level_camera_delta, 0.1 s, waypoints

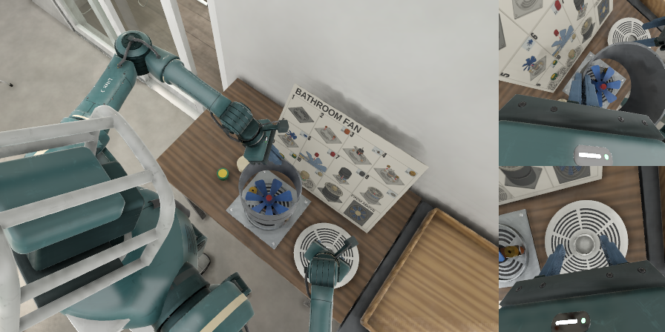R 195 982 134, 26 90 34, 79 0 -61, 67. L 48 847 372, 49 86 -14, -27 0 -96, 4. Base. Camera 1051, -3 92 38, 100 4 0

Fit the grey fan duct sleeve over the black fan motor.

R500500500 L499506500499499500496 B500500500
